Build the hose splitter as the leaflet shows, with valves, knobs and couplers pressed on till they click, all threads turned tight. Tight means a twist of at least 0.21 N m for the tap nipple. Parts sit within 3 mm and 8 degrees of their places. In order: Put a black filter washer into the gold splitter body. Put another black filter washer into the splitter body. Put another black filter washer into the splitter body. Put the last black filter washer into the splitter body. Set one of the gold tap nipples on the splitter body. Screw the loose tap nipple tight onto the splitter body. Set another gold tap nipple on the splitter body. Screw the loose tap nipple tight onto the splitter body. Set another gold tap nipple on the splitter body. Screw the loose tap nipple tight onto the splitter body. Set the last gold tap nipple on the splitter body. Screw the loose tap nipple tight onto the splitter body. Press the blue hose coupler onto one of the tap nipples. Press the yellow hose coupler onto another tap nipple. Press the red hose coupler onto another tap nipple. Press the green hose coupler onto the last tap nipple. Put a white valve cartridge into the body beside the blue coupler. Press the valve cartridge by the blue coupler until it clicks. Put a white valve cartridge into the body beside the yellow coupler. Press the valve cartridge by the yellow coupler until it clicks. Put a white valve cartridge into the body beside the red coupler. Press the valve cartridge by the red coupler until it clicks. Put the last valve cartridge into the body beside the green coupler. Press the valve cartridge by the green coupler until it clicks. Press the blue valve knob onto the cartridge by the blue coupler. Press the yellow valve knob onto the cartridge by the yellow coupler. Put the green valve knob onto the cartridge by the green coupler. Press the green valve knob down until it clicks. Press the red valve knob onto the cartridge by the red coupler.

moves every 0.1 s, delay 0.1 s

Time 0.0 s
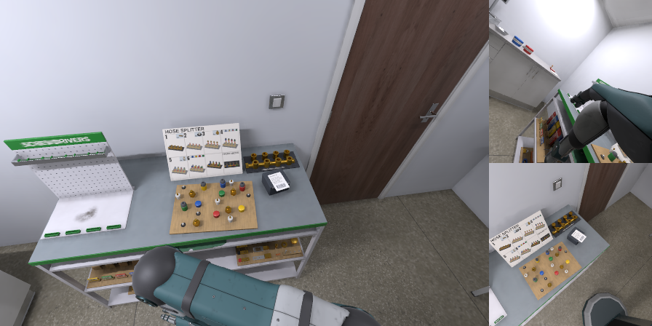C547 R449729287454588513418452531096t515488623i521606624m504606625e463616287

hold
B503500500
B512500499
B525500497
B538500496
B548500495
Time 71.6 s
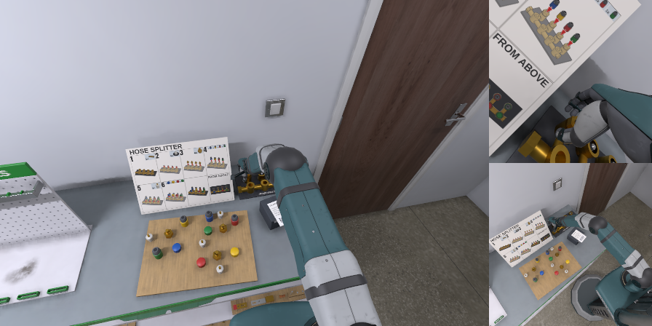C547 R501716433499600506478494597038t517522624i523574625m507577626e525603342

R534502507499505500500
R523501514499504500500m500494498
R507501522i499494500m500498499
R487500517500498500500m500500499
R475500504500496500500i500499500m500501500
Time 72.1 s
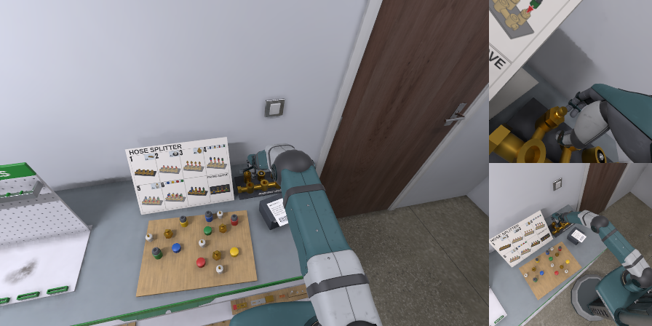C547 R509717440499600505483495598039t515520624i523574625m506574625e529609343

R469499495501495500500
R469499493501495500500i500501500
R480500486t505506500
R497501477
R514500482500502500500t501501500
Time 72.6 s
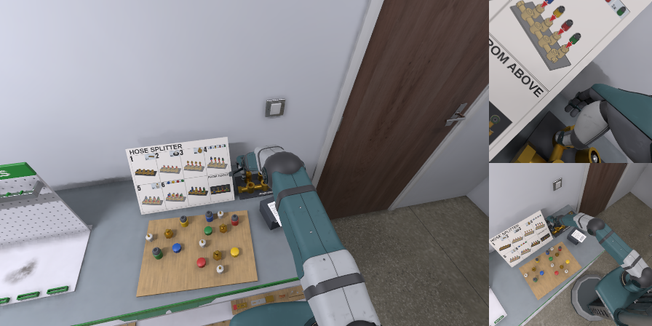C547 R499717435499600505477495597040t515519624i524574625m506574625e525608342

R526499495500504500500t499499500
R531501505499505500500t499499500
R534501507499505500500m499494499
R523501514499504500500m499493499
R508501522i499494499m500498500
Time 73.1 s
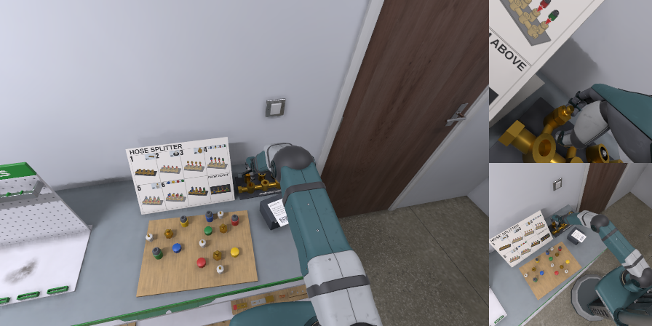C547 R511717435499600505483495598043t515519624i524579626m507575625e529603342

R487501517500498500500i500497500
R474500504501496500500m500501500
R469499495501495500500
R469499493500495500500
R480500486500497500500t505506500i500501500
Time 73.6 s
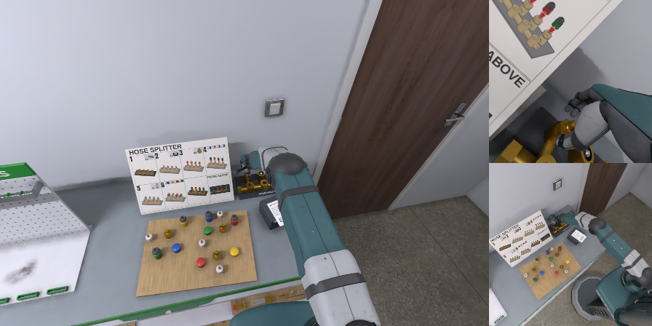C547 R501717439499600505479495598044t512515624i524574626m506574625e526609343

R496501477
R511499481500501500500t501501500
R517499493500502500500t499500500
R513500502500502500500
R508501502
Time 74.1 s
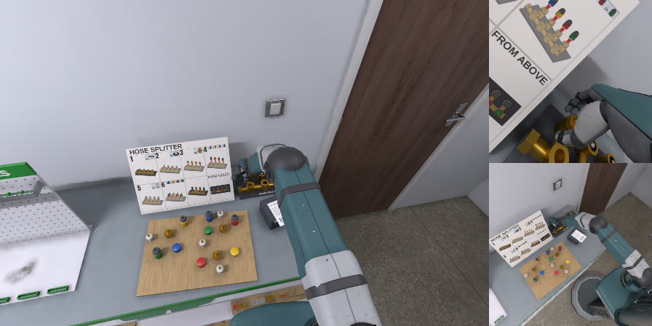C547 R502717432499600506478494597042t515520624i524575626m507578626e526603342

R504500505m499495500
R503501510m499494499
R507502510500502500500
R511502505501502500500m499496499
R508501501503497497500
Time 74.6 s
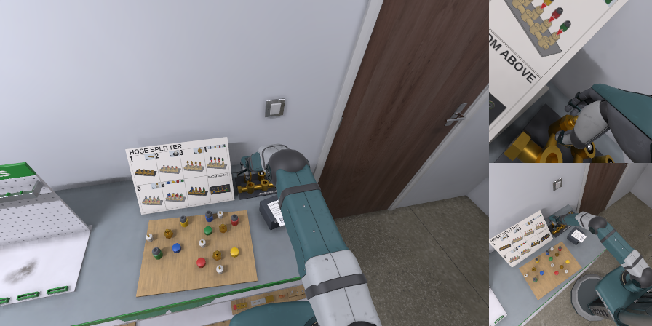C547 R504717436499600505480494598039t515520624i524575626m507573625e527606342

R502500499503491493500m500501500
R499500500503487490500
R499500500503487489500m500502501
R499501499504487490500
R498500498505487490500m500501500
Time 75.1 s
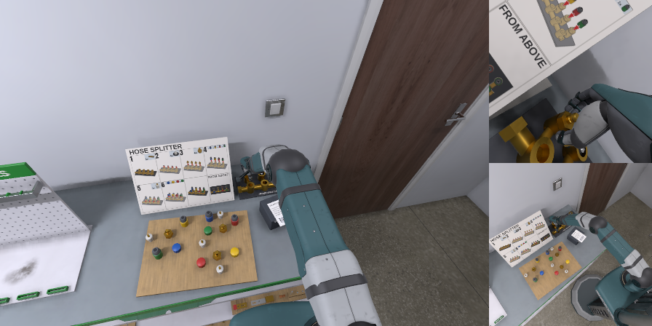C547 R506717436512599512462493592040t515520624i524575626m506574625e527606342

R498500498505487490500
R499501499506488490500
R499501499507488490500
R499501498507488490500
R499501497508488490500
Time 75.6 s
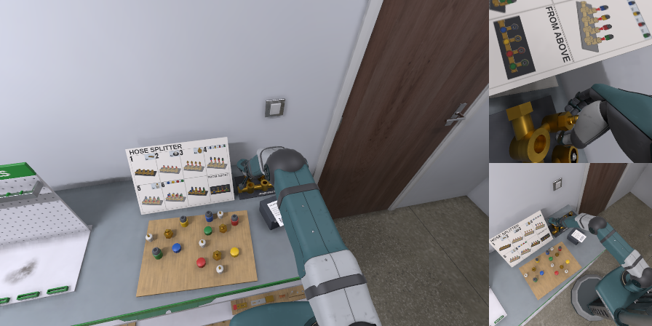C547 R505718436525593527441493580040t515520624i524575626m506574625e525605342

R499501498508489490500
R500501499506493493500
hold
R500500499
R500499499500500500500
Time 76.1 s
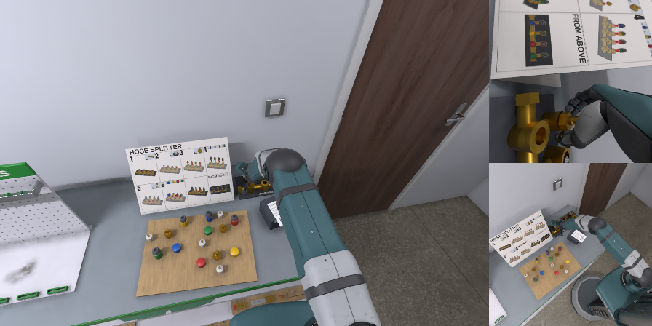C547 R505718436531587539430493571040t515520624i524575626m506574625e524605342

hold
R500500500
R500501500504496496500
R500501499508492493500
R499501498506494494500
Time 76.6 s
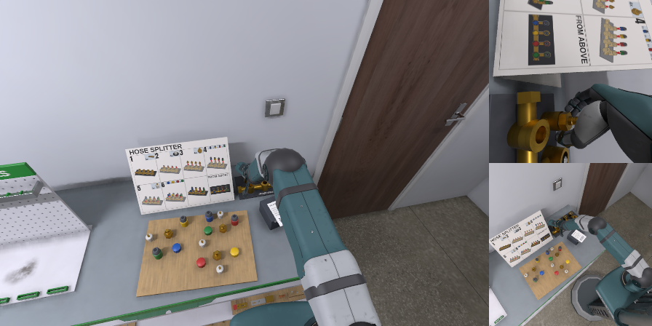C547 R505718435532584543427493568040t515520624i524575626m506574625e524605342

hold
R500500500501499499500
hold
R501500500500500500500
Rt500505500i500495500m500496500
Ri500494500m500495500
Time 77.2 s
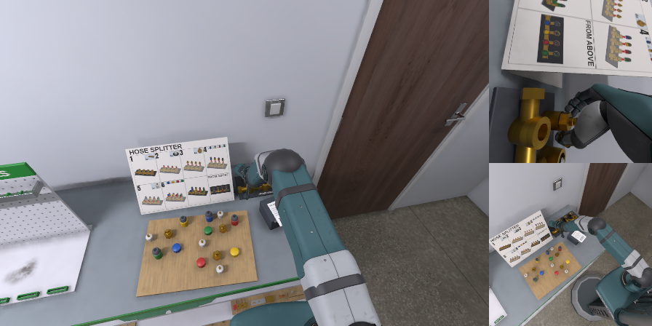C547 R505718435534581548424493565040t515520624i524575626m506574625e524605342

Rt500505500i500494500
Rt500504500i500500499m500501500
Rt500504500m500501500
Rt500504500i500501500
Rt500504500
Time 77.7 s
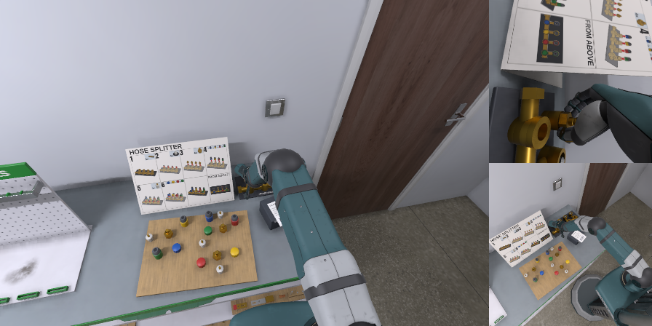C547 R505718435534581548424493565030t515527624i524573625m506572625e524605342

Rt500502500i499500500
Rt501513496i499493498m500493498
Rt503528489i498485496m500485495
Rt505540480i498479494m499479492
Rm499480492
Ri498479494m499479492
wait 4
R499500500
R498500500
hold
hold
R499499501495505505500
R499499502491509509500
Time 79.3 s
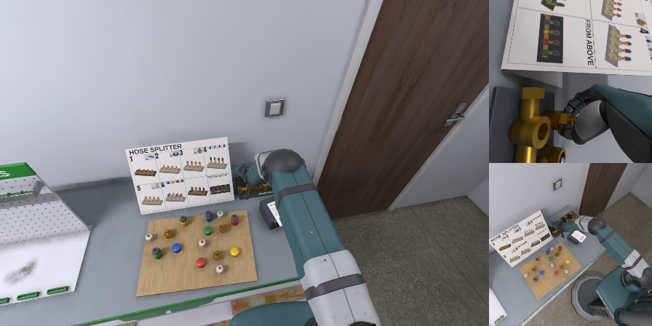C547 R505718435534581547425493565025t515531624i524570625m507570625e524605342

R500498502489512511500
R500498502490513511500
R500498502491513511500
R501498502492513511500
R501499502492514511500
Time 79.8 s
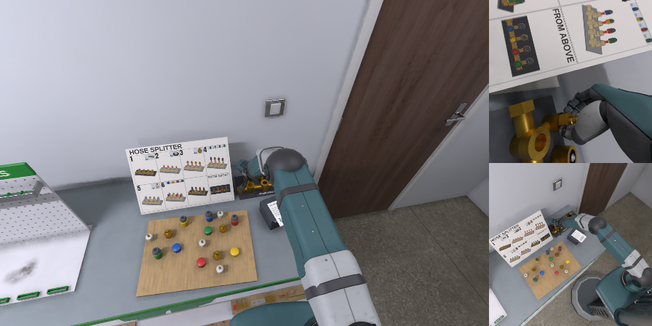C547 R505718435524594526442493581025t514530624i525569625m507570625e525605342

R501499502493514511500
R501499502494514511500t508540480
R502499502495515512500
R502499501496515512500
R503499501496514511500
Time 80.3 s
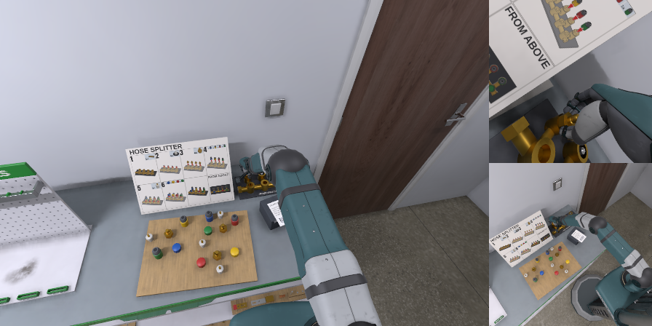C547 R505718436508599510468493594024t511530624i525568625m507570625e527606342

R503499501497514511500
R503499501498515512500t512540480m498479492
R504499501498515512500
R504500501498515512500
R504500500499515512500t515540479
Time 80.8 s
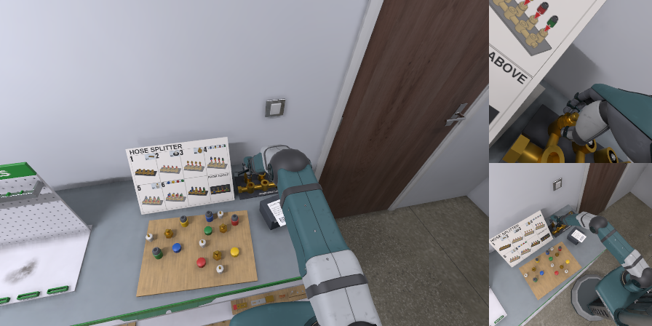C547 R505717436492599506491493599024t509531624i525568625m507571625e528606343

R505500500500515513500
R505500500501515513500
R504500500502514513500
R503500500502514513500t516538480
R503500500503514514500t517538480i495481493
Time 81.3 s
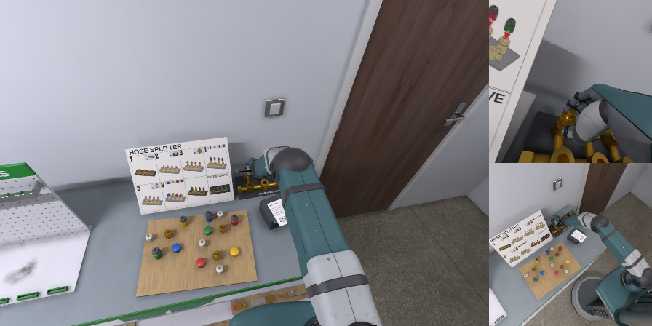C547 R505718435470595513519493598021t509533623i526569625m506569625e529605343

R503501500504513514500
R503501500505513514500
R503501500506513515500t520537480i496479492
R503502500506512515500
R502502500506510513500
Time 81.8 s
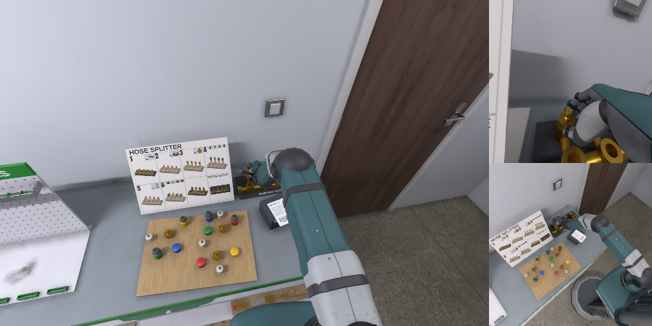C547 R506717435454585527540493591021t507533622i525570625m506569625e529605343

R501503500505508511500t522537480m499480491
R501504501505506509500t512535482i496485495m500481491
R501503502504505508500
R501503502502504506500
Rt514533484i497484494m499479491
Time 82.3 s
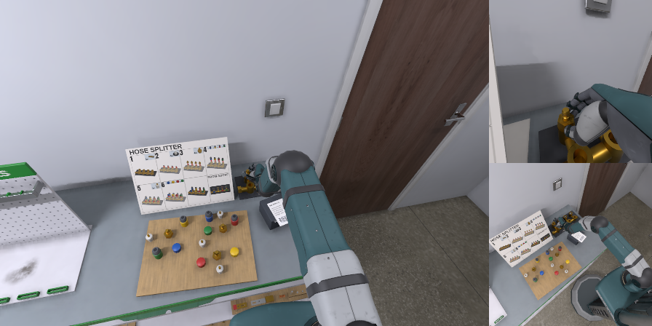C547 R506717435445573539551493586018t505536621i525566624m506571625e530608344

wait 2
Rt508517494i498492497m499489496
Rt499500500i499500500m500499500
Rt500498500i500502500m500502500
Rt501497500i500505500m500504500
Rt504489501i500510501m500507500
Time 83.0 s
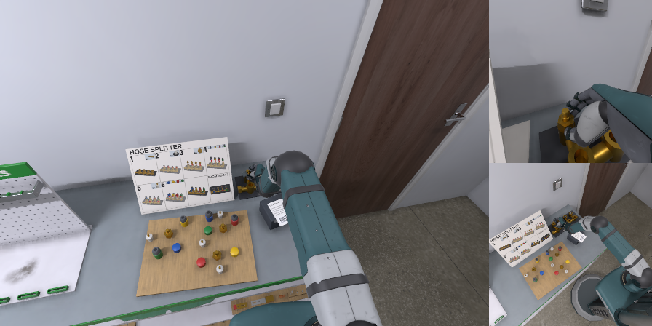C547 R506717435444572540552493585021t504533621i525566624m507572625e530608344

Rt509486502i500512501
Rt512486503i499512501m500500501
Rt508493502i499504501m500496500
Rt503499501i499497500m500496500
Ri499494500
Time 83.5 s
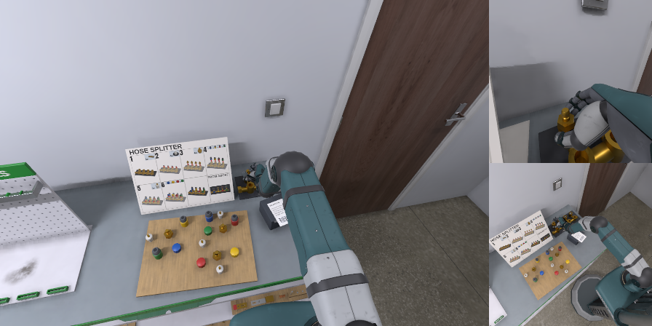C547 R506718435444572540552493585045t515517624i524579625m506575626e530609343

Rt500502500
Ri500498500
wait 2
R500486500t500498500i500502500m500502500
R500471500
R500456500
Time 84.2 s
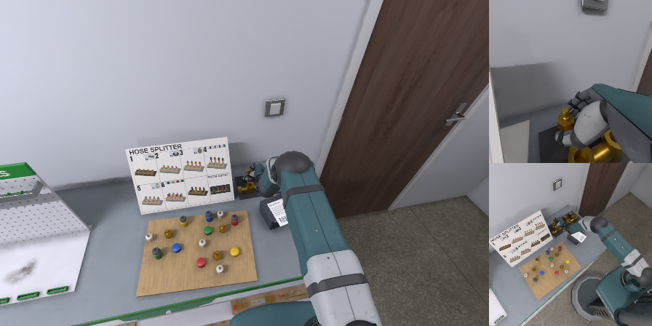C547 R506716435444572540552493585040t515519624i524574625m506574625e530607343

R499450500
R497445499500499499500
R493447495500498498500
R483458486499494495500
R471474477499490492500
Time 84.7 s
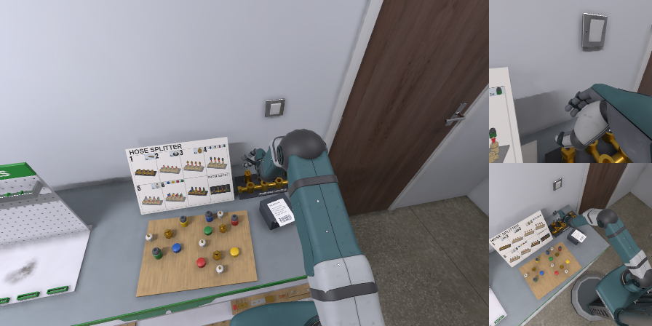C547 R505691434444573540551492586043t515518624i524576625m507576625e531585337

R464492471498487490500
R461505469499486489500
R461512469499485489500
R461514469499485490500
R461513469499485490500
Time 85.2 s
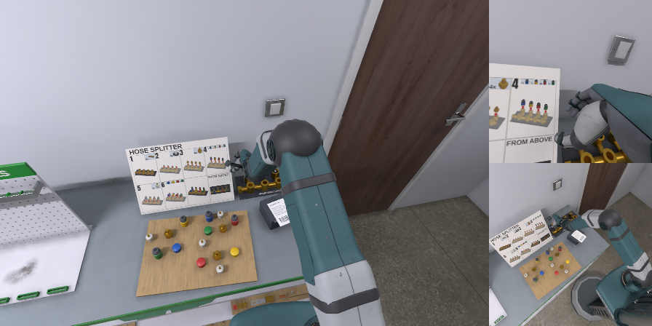C547 R489687420450583526529487595043t515518624i524576625m507576625e523576331

R462513468500485490500
R462513469500485491500
R462513469500485491500
R463513470500484491500
R463512470501484491500
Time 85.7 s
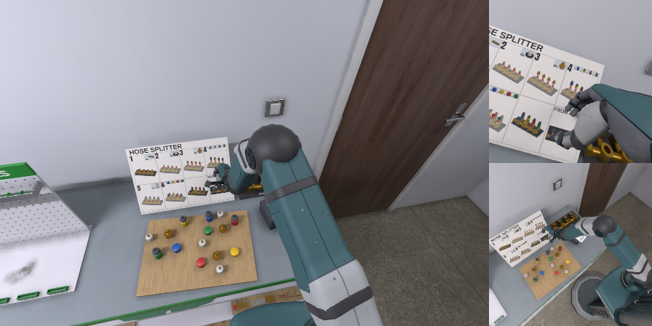C547 R470694404460591514500485599043t515518624i524576625m507576625e513577327

R463512470501484491500
R464512470501484491500
R464512470501484492500
R465512470502484492500
R465512470502484492500
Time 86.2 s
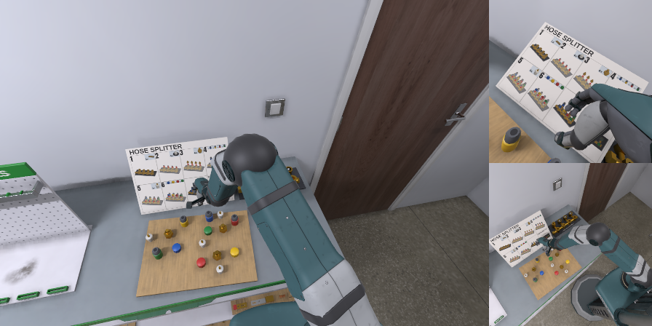C547 R452701389473596506469485594043t515518624i524576625m507576625e503579323

R465512470502484492500
R465512470502484493500
R466513470502484493500
R465512471502484493500
R467511472502485493500
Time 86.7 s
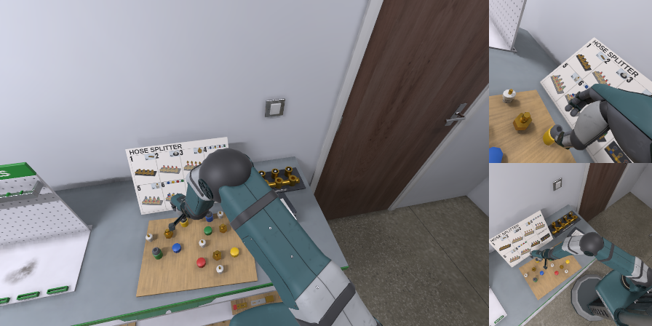C547 R435708374486599504442488581043t515518624i524576625m507576625e492583317

R472509476502487495500
R480507481502490496500
R489504489
hold
R499500499500500500500
